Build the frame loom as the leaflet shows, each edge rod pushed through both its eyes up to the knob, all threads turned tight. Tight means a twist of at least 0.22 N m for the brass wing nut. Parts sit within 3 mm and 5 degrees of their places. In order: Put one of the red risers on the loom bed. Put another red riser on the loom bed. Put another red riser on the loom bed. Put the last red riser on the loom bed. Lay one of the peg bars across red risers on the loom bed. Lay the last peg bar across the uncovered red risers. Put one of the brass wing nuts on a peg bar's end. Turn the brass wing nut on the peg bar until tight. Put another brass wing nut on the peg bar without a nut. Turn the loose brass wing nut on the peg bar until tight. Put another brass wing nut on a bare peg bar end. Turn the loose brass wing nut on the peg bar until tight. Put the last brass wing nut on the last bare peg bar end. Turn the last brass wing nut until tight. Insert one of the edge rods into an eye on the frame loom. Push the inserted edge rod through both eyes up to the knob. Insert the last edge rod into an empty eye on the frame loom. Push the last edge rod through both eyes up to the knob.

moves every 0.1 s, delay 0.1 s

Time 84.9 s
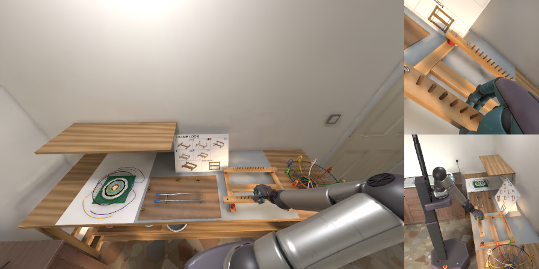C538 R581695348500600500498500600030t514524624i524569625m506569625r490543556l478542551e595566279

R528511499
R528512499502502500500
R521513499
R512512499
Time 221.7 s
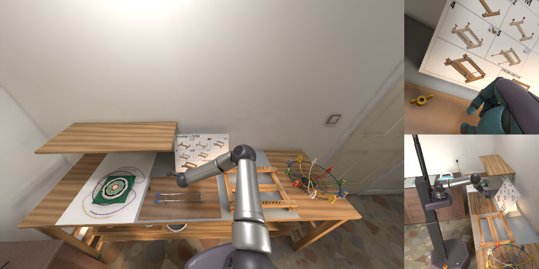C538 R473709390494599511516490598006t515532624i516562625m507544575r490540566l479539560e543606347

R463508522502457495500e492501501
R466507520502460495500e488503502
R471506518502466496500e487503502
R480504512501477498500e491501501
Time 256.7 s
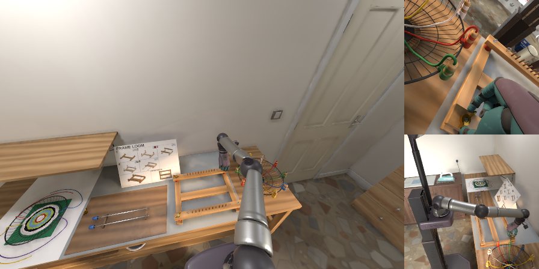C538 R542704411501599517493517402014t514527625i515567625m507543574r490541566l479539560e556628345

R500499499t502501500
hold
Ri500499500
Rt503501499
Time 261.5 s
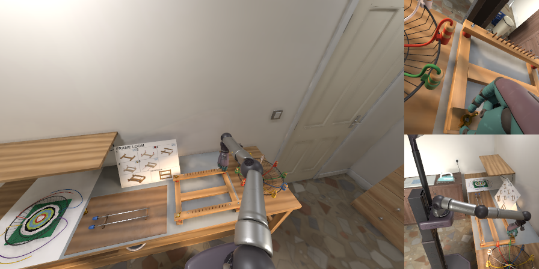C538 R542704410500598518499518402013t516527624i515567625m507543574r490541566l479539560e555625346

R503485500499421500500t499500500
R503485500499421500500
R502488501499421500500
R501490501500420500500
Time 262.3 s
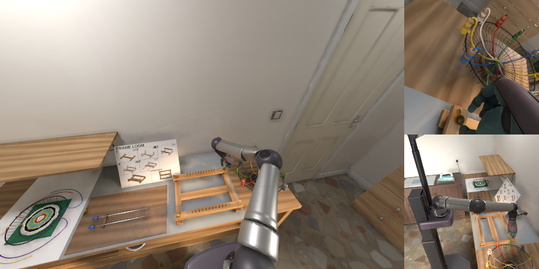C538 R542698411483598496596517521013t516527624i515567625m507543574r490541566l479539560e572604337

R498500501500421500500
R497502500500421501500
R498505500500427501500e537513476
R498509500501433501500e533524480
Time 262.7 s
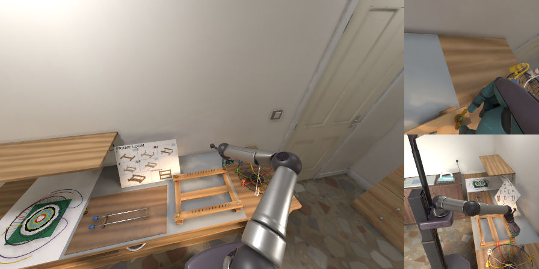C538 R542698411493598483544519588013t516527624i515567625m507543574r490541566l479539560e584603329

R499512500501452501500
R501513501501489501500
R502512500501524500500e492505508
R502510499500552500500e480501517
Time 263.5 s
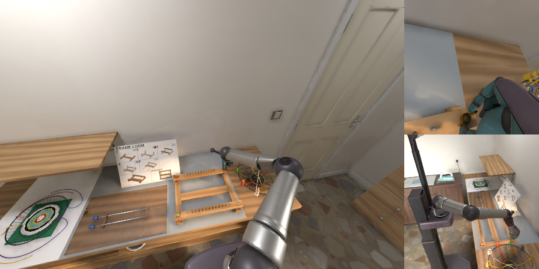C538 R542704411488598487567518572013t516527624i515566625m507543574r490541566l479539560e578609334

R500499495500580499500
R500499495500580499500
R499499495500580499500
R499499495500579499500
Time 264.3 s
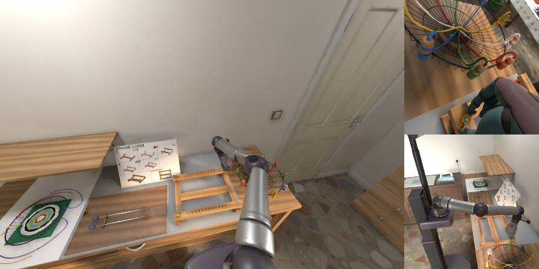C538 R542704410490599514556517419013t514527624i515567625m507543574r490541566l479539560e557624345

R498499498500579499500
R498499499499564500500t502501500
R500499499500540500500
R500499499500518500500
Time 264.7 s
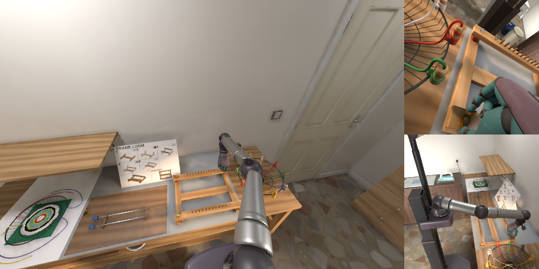C538 R542704410504599516479517404014t514526624i515566625m507543574r490541566l479539560e557629345

hold
hold
hold
R502498498500475500500t503502500
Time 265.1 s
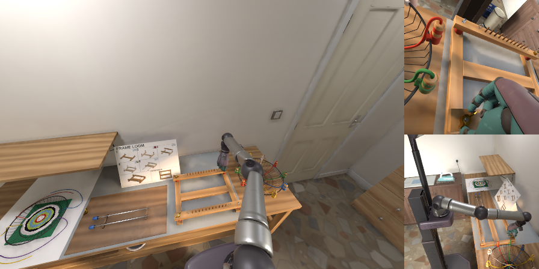C538 R542704411506599516470517406013t514527624i515566625m507543574r490541566l479539560e557629345

R503495499500450500500
R503491499500429500500t503502501
R502487500500423500500
R503485500500421500500t499499500e518471494
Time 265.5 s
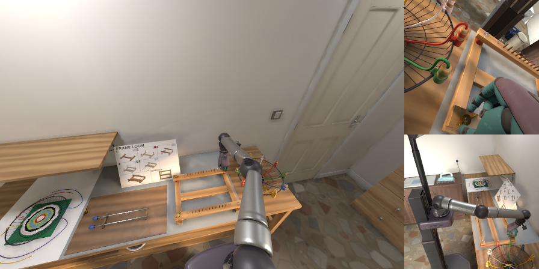C538 R542703411496599517521517404012t517528625i515566625m507543574r490541566l479539560e556624345

R503485500500421500500t498501499e524468491
R502488501499420500500t498505498i500496499m500500499r500500499l500500499
R501491501499420500500t499501500i500498500m499500500r500499500l500501500
R500494501499420500500t500506499i500495499m500500499r500500499l500500499
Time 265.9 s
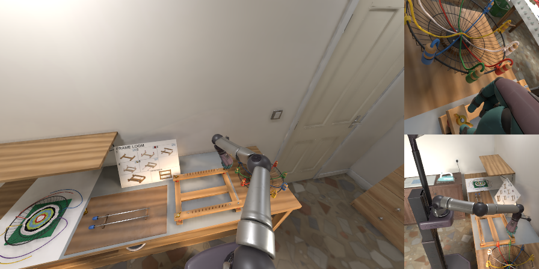C538 R542699411485598508588517456008t515531624i515565625m507543574r490540566l479539559e565613342

R500497501500421500500t501512497i502489497m500500497r500500497l500500498
R499498501500421500500t500498500i500502500m500500501r500500501l500500501
R498499501500421500500i499505502r500500501l500500501e540488474
R498500500500420500500t499491502m500500502
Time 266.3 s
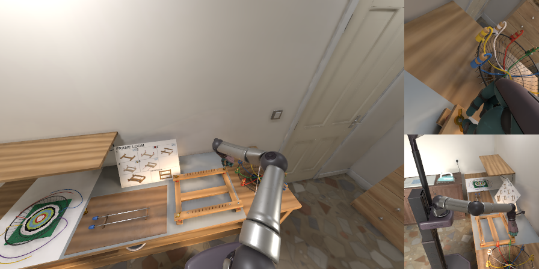C538 R542698411484598492589517541002t515535623i516560624m506543573r490540565l479539559e576606335

R497502500500421501500i499502501
R497505500500427501500e531504477
R498509500501434501500e524508482
R499512501501452501500
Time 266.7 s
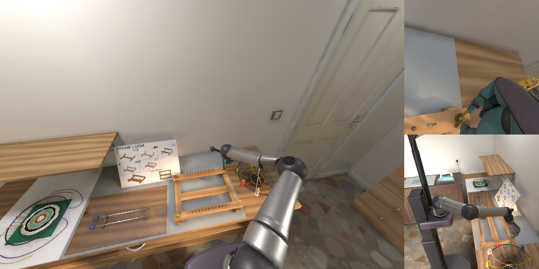C538 R542699411496598482526519595010t515529624i515565626m506543574r490540566l479539559e587606327

R501513501501488501500
R502513501501524501500
R501510499500551500500e475492518
R501505498500564499500e469494522
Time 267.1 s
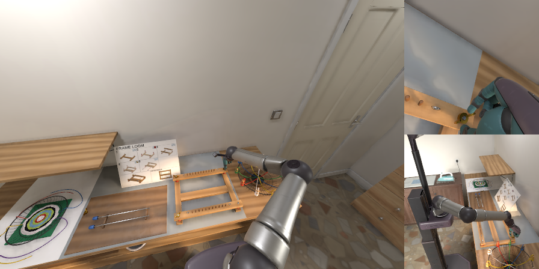C538 R542703412497598482514518597011t515529624i515565626m506543574r490540566l479539559e585607329

R502501497500570499500e466499524
R502500497501573499500
R502500496501573499500
R501500496500573499500
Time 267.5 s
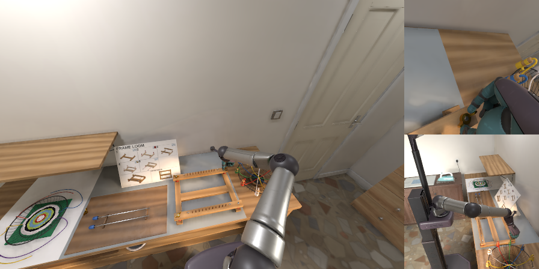C538 R542704411486598489578518560011t514528624i515565626m506543574r490540566l479539559e574607336

R501499495500573499500t501500500
R500499495500573499500
R499499495500573499500t501501500
R499500496500573499500
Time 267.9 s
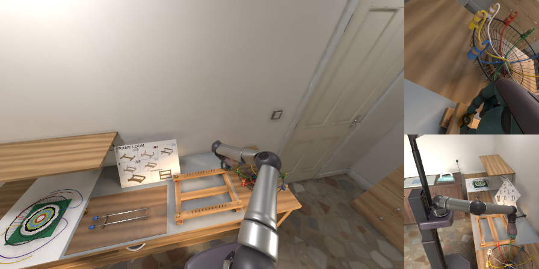C538 R543704411483598503597518483011t514528624i515564626m506543574r490540566l479539559e564613342

R498499497500573499500
R498499497500572500500
R498499498500565500500t503502500
R499500498500555500500i499500499
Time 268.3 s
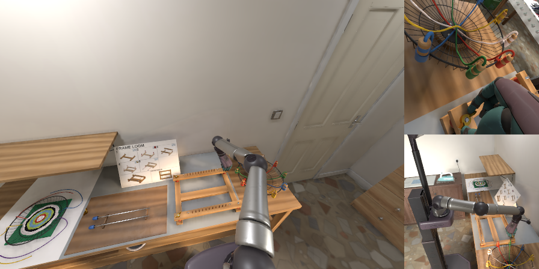C538 R542704411491598515554517418011t513528624i515565626m506543574r490540566l479539559e556622346

R499500498499537500500t505502500
R499499498500521500500t506502500
Rt508503500
Rt506505500i499499500
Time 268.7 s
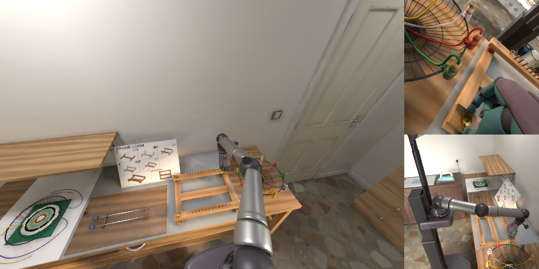C538 R542704411498599517517517403012t511528624i516565625m506543574r490540566l479539559e554625346

R500499499t505509499i500494499m500500498r500500499l500500499
Rt505514496i501490497m500500497r500500497l501500497
Rt505511497m500500497
R500499498500495500500i501491498
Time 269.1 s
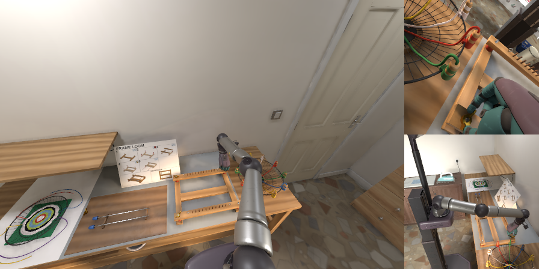C538 R542705411498599517516517403007t510532623i516563625m507543572r490540563l479539557e554625346

R500499499500483500500t506503499i500496499m499500500r500500501l500500501
R501499499500469500500t505497501i499502501m500500502r500500502
R501499500500457501500t505494501i499505501l500500502
R502497500500452501500t504493501i499506501m500500502r500500502l500500502
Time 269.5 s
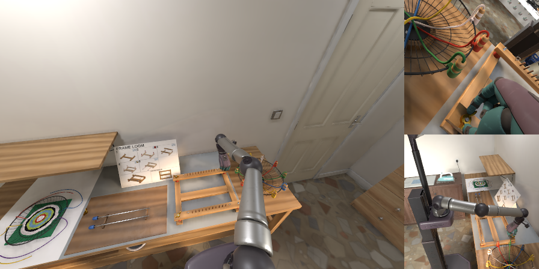C538 R542705411493599516542517411009t514530624i516565625m506543573r490540565l479539558e556623346

R502494500499453500500i499504500
R501492500500462500500t500498500i499501500m500500501
R501493499500476500500
hold
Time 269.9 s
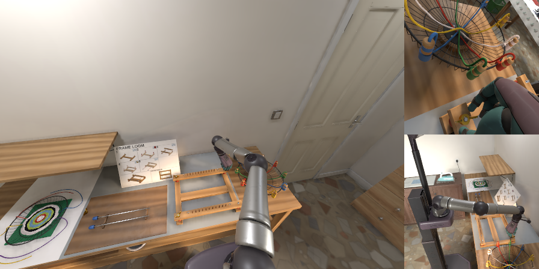C538 R542703411486599510577517439015t515525624i515568626m506543574r490540566l479539560e559617344

hold
hold
hold
R499486498e502496499
R498473497500499499500e504489497
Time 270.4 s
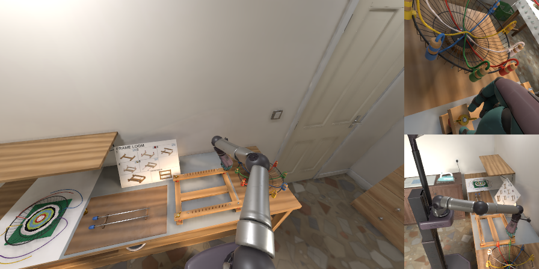C538 R542702411486599510579517441015t515525624i515568626m507543574r490540566l479539560e560616344

R496469494500491499500e507480495
R494475490500481498500e509476493
R492485487501470497500e512474491
R490491484501461496500e513474490
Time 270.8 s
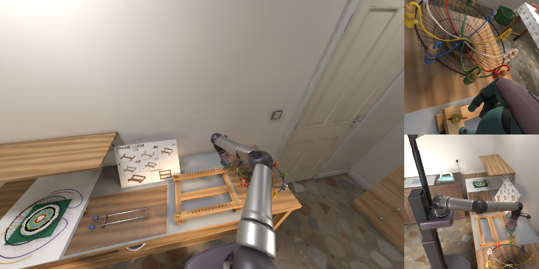C538 R541694409486599508586516451015t515525624i515568626m507543574r490540566l479539560e563609342

R489495482501456495500e515475488
R487497480501454495500
R486499480501454495500
R486499479501454495500
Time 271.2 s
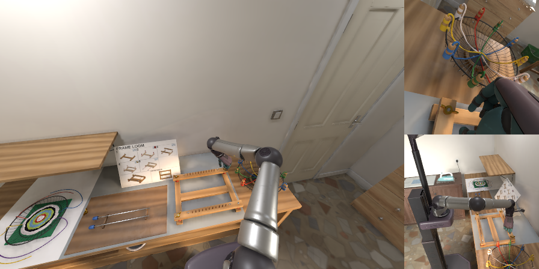C538 R537692403489599503599511497015t515525624i515568626m507543574r490540566l479539560e568600338

R486499479501454495500
R486499479501454495500
R486499479501454495500e515481484
R486500478501454495500e517484483
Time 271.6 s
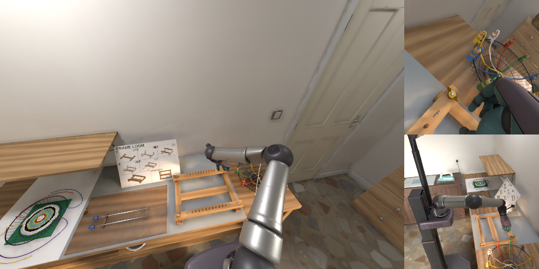C538 R533692397494600500588506547015t515525624i515568626m507543574r490540566l479539560e572593333

R486500479501455496500
R487500480501458496500
R491499486501470497500
R495499491
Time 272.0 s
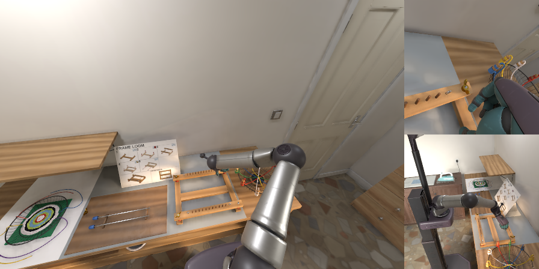C538 R529693391500600499555501584015t515525624i515568626m507543574r490540566l479539560e577588328

hold
hold
hold
hold
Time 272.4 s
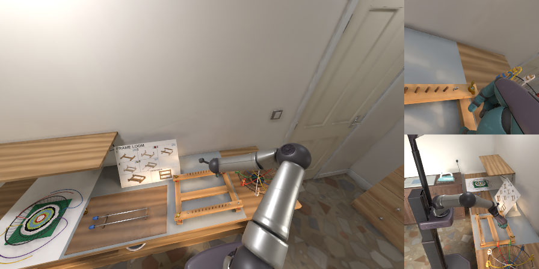C538 R528692390501600499547500588015t515525624i515568626m507543574r490540566l479539560e577587327

B500505500
B500513500
B500523500
B500532500
B500540500
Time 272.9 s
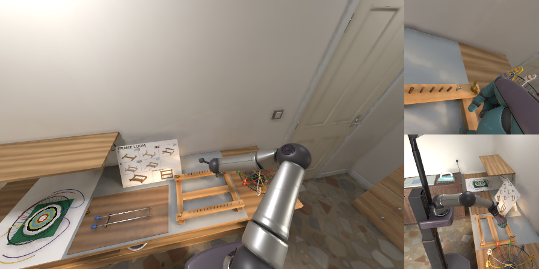C538 R527693389500600499547500588015t515525624i515568626m507543574r490540566l479539560e574587327

B499548499
B499555499
B499561499
B500566500
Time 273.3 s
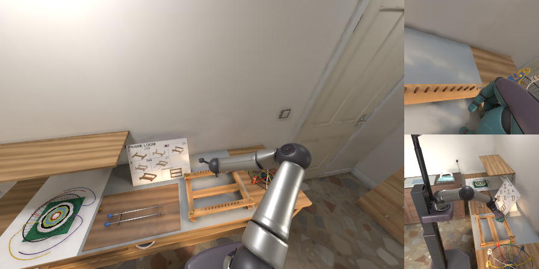C538 R527692390500600499547500588015t515525624i515568626m507543574r490540566l479539560e573587326

B500570500
B500573499
B500574499
B500574499
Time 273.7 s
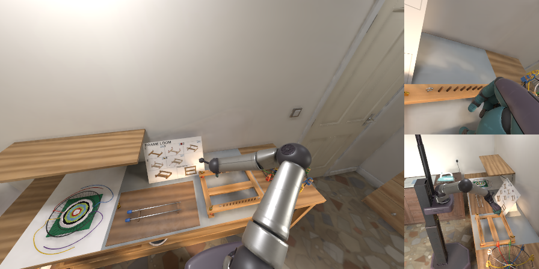C538 R528692390500600499547500588015t515525624i515568626m507543574r490540566l479539560e573587326

B499573500
B499571499
B499568500
B500563499
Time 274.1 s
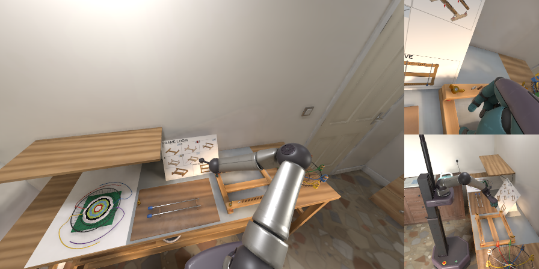C538 R528692390501600499547500588015t515525624i515568626m507543574r490540566l479539560e574587327

B500557500
B500550499
B499542500
B499534500
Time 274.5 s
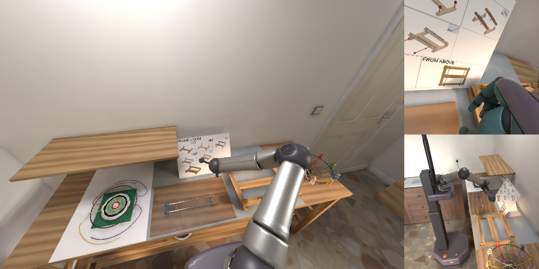C538 R528692390501600499547500588015t515525624i515568626m507543574r490540566l479539560e576587327

B500525500
B500516500
hold
hold
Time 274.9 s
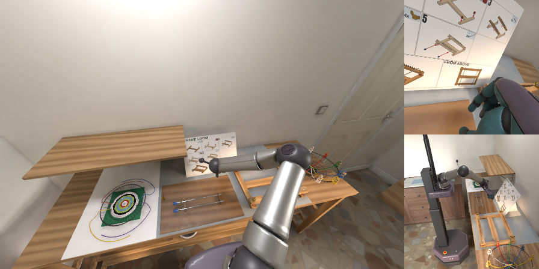C538 R528692390501600499547500588015t515525624i515568626m507543574r490540566l479539560e578587327

hold
hold
hold
hold
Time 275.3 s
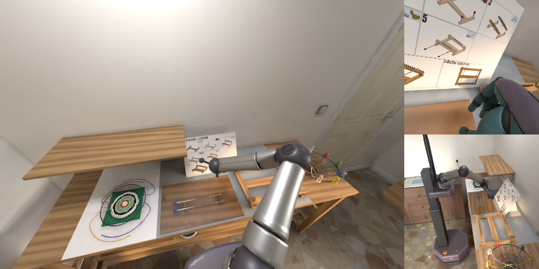C538 R528692390500600499547500588015t515525624i515568626m507543574r490540566l479539560e577587327

R484503493501505499500t500505500i501494500
R466507487501511499500
R443511479501518498500e453519536
R430514476501522498500i500496499e436528542
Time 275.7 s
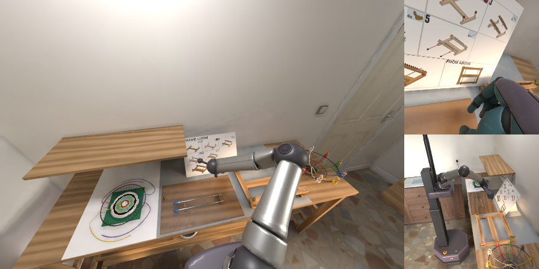C538 R522694388501600500553500585009t515529624i516563626m507543574r490540566l479539560e570590333

R422515472502524497500t500508498i501490497m500500498r500500498l500500498e426534542
R420516471502525497500t500501499i500497499m499500500r499500500l501500500
R420516470502526497500t501506498i501494498m500500498r500500498l500500499
R420517470502526497500t500497502i499506502m500500501r500500501l500500501
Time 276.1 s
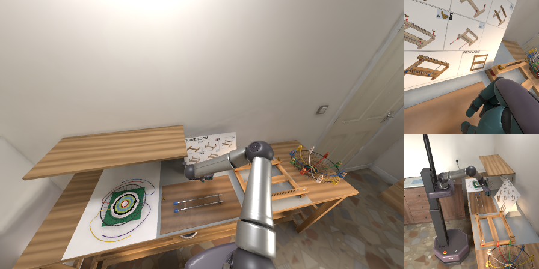C538 R498699379504600501574496567001t515534623i516556624m506543573r490540565l479539559e545601345

R420517470502526498500
R420517471502525498500e413544503
R420516471501525498500t500499500e409536492
R421517471501525497500e406531481
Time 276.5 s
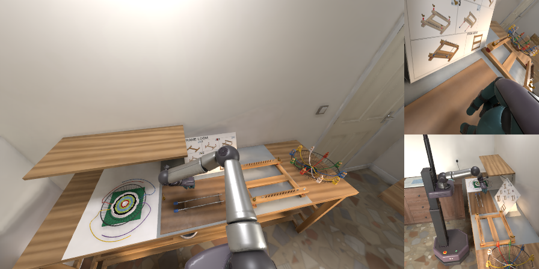C538 R471705370507600502590493543006t515531625i515561626m506543574r490540566l479539559e517614348

R423516471502525498500i500501500e405524471
R426514473502523498500e414529465
R438511478502520499500
R453509483501515499500
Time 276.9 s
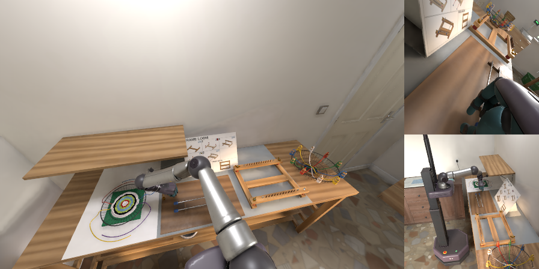C538 R447710362511599501598489517006t515531624i516562626m506543574r490540566l479539559e489622338

R473505490501509500500
hold
hold
hold
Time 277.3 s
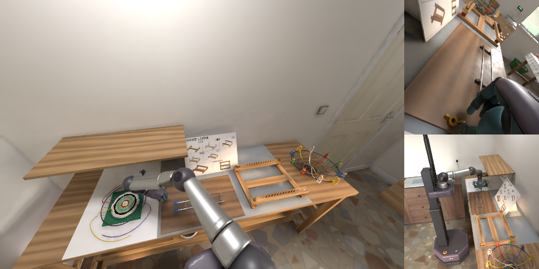C538 R437712358512599501599488506006t515531624i516562626m506543574r490540566l479539559e481627333

hold
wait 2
R503499500
hold
hold
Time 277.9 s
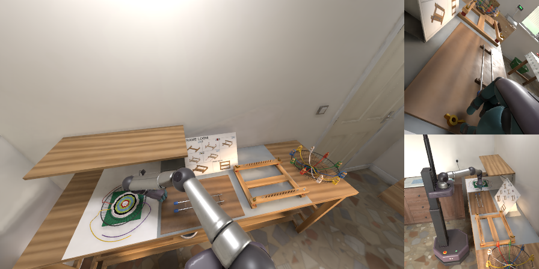C538 R437712358511599501599489506006t515531624i516562626m506543574r490540566l479539559e481627333

hold
hold
R502507498500501500500
R503514497
R503519497
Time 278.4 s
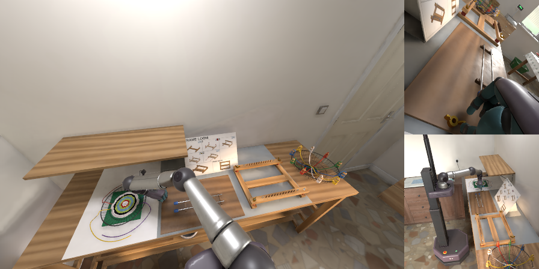C538 R438714358512599501599488506006t515531624i516562626m506543574r490540566l479539559e481628333

R503517498
R502510499
R502505499
hold
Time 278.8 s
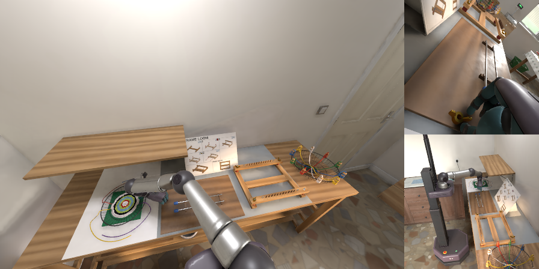C538 R438718358512599501599488505006t515531624i516562626m506543574r490540566l479539559e481631332

Rt500505500i501495500
hold
Ri500494500
Rt499504500i500494500
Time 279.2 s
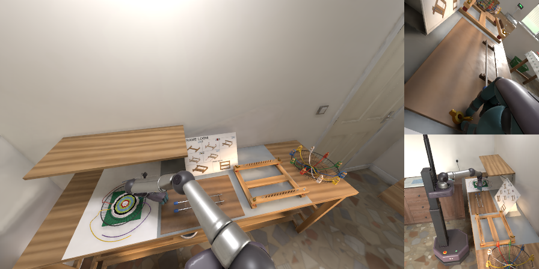C538 R438719358511599501599488505000t515536624i516557626m506543574r490540566l479539559e481631332

Rt499504500i500494500
Rt500504500i501495499
Rt500502500i500497499
Rt501505498i501494498m500500499r500500499l500500499
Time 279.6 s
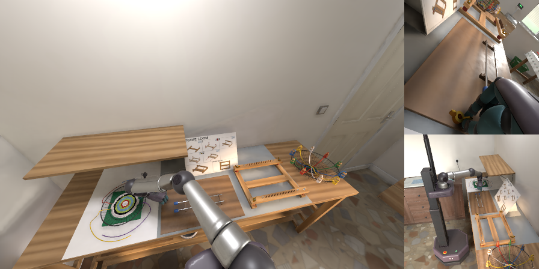C538 R438719358511599501599489505000t515538625i516553626m506543574r490540566l479539559e481631332

Rt501508497i502491497m500500497r500500497l501500497
Rt501507497
Rm500500497r500500497
Rt501507498m500500497r500500497l500500498
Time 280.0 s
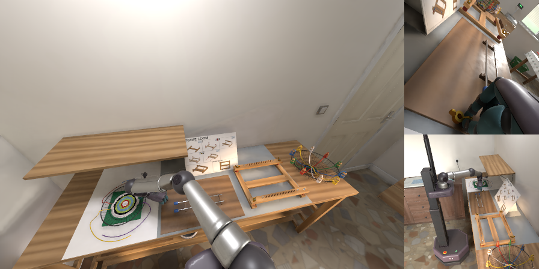C538 R438719358511599501599489505000t515539624i517552626m506543571r490540563l479539557e481631332

Rm500500497l500500498
R501493499500492500500m500500497r500500497l500500498
R501484499500477500500m500500497l500501498
R501474499500463500500
R502469498500455500500m500501498r500501499l500501498
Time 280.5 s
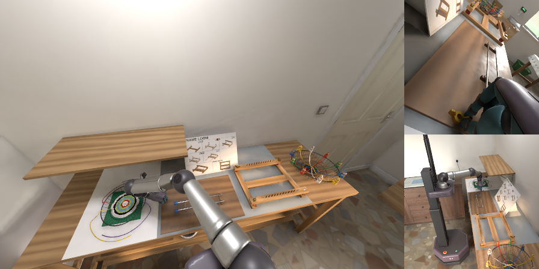C538 R438716358511599502598489518000t515539624i517552626m506544567r490540559l479540554e483625334

R503467498500452500500
R502467498500451500500
R502468498500451500500m500500499r499501499l500501499
R502468498500451500500
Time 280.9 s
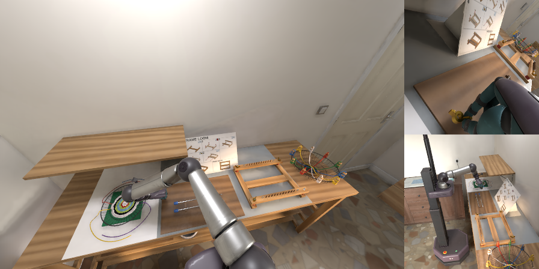C538 R438706358508599508574489566000t515539624i517552626m506545565r491541559l478540552e491609338

R504469498500451500500
R506471499500451500500
R511476500500452500500
R516482501500454500500e552464503
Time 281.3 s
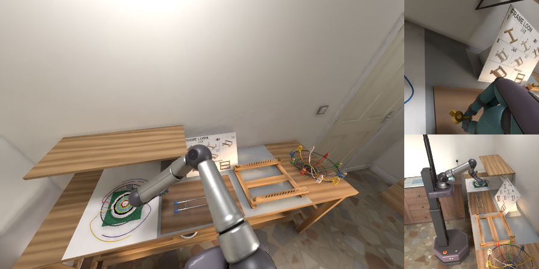C538 R439696358503599511528489595000t515539624i517552626m506544564r490541558l478541552e503593339

R517489501500463500500e546475503
R512494500500477500500
R506497499500489501500
hold
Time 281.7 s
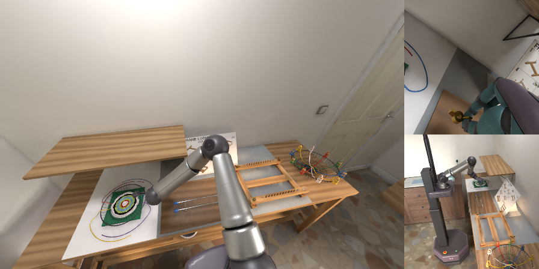C538 R442692359499599511490489599000t515539624i517552626m506544564r490541558l478541552e514586339

hold
hold
B500499499
B500493491
